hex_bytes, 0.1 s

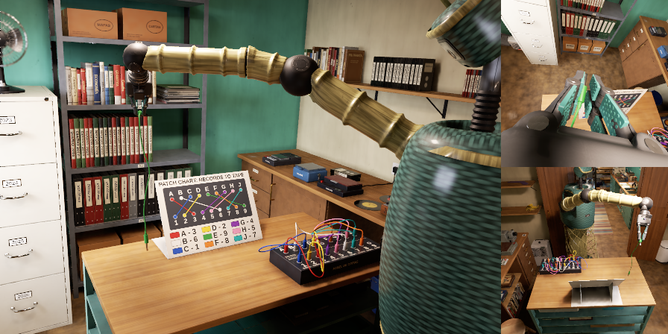R -372 190 1432, -17 71 69, 97 -1 25, 12. Camera 1575, 1 26 97, 100 -5 0

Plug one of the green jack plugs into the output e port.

800800800800800800FFF
